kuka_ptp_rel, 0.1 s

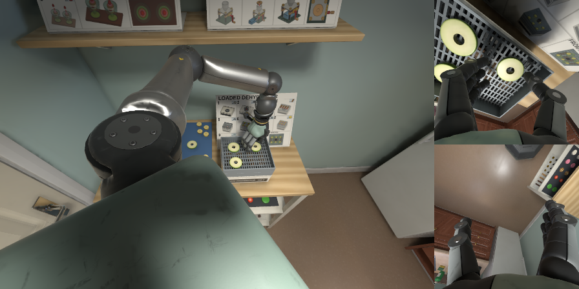R joints -36 139 49 110 -77 36 58, 490 -272 459, 0 0 -100, 0 100 0, 126, tips 0 -75 145, 23 74 147, 0 74 147, -23 74 147. L joints 80 60 -97 92 -75 -6 -58, 513 390 151, 0 0 -100, 100 0 0, 70, tips 0 41 145, 23 -40 147, 0 -46 146, -23 -39 147. Torso joints 923. Base. Head 58 52. Camera 97 64 783, 32 52 -79, 85 -53 0

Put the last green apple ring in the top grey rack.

R: PTP_REL {A1 0.37, A2 0.21, A3 0.05, A4 -0.34, A5 -0.35, A6 0.50, A7 -0.31}
L: PTP_REL {A1 1.86, A2 3.67, A3 -0.50, A4 4.82, A5 -1.14, A6 0.22, A7 -0.01}
L: GRIP(67.4)
L: SET_middle({middle_x 0.0, middle_y 1.0, middle_z 0.2})
SET_torso({t1 -4.1})
